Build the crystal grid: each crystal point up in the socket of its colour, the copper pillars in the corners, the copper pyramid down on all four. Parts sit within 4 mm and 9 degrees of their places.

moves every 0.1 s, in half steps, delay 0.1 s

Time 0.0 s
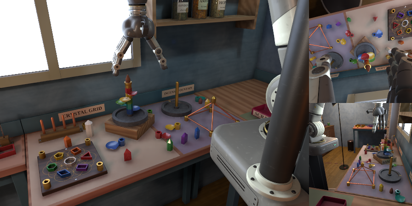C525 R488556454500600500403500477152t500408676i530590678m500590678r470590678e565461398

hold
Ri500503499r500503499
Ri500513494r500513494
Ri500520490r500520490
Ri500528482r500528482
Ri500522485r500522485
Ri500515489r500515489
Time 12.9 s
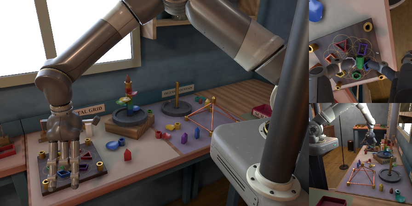C525 R434619399500600501510501400033t500470658i530619662m500527660r470619662e516495409

R501520498504502501500t500501500i500506495m500499500r500506495
R501516498t500501500i500505496r500505496
R500510500i500504496r500504496
R500504503
hold
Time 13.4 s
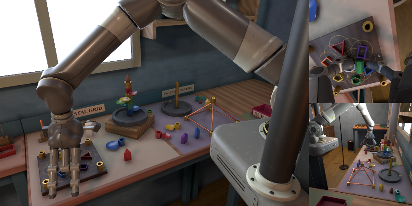C525 R434623399500600503509503400030t500472658i530623658m500525660r470624658e514497407

hold
R500500500
Rt500505500m500496500
R501502498m500495500
R500506497t500505500m500495500
Rt500504500m500495500
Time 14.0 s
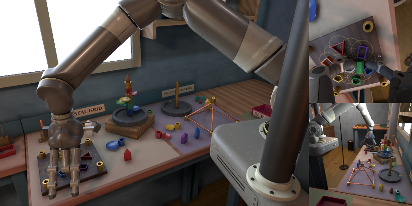C525 R434624399500600503509503400023t500476658i530625657m500522660r470625657e514497408

Rm500495500
Rt500502500m500495500
R501502498t500503500m500495500
Rt500499499i500499501m500498498r500499501
Rt500501499i500494505m500495497r500494505
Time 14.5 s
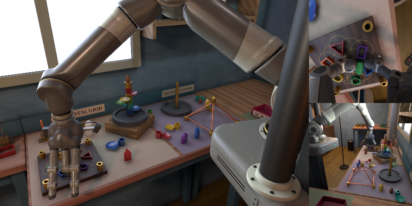C525 R434624399499600504508504400016t500478658i530625657m500517661r470625657e514497407

Rt500502498i500493506m500495496r500493506
Rt500504499i500492506m500494498r500492506
Ri500492506r500492506
Ri500492506r500492506
Ri500492505r500492505
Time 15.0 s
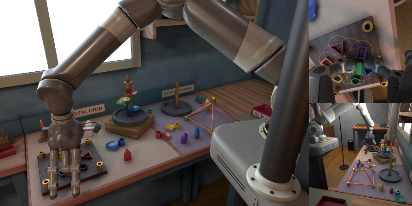C525 R434624399499600504509504400015t500478657i530615664m500516660r470615664e514497407

Ri500492505r500492505
Rt500503499i500492505r500492505
R500496500i500492505r500492505
R500490500i500492504m500495498r500492504
R500484500i500493504m500497498r500493504
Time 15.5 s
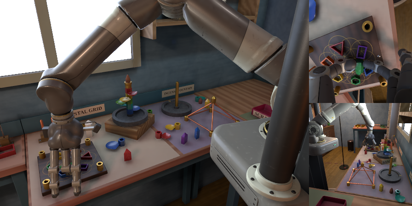C525 R434623399500600503509503400015t500478658i530603672m500516660r470603672e514497407

R500480500t500502499i500500501m500498499r500500501
R500484500i500506497r500506497
R500488500i500508496r500508496
Ri500507496r500507496
hold
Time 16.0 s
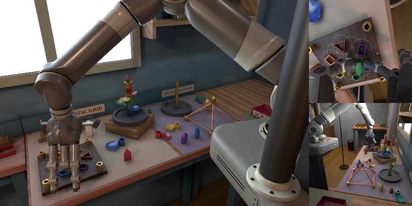C525 R434619399500600503509503400015t500478658i530606671m500516660r470606671e515495407

Ri500503498r500503498
hold
R503498500
R503492500500506500500
R504484498500512500500
R507478498499522502500
R510476498499532502500t500502499i500501499m500497499r500501499
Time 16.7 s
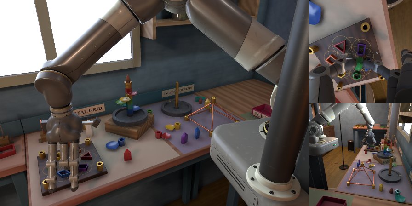C525 R434618399500600503504503400014t500479657i530610669m500515660r470610669e516494406

R511478496499536502500
R511482496500536503500
R511488496502538501500t500503499i500499500r500499500
R511492496500538500500i500498501m500496498r500498501
R511498496499538502500i500496502r500496502
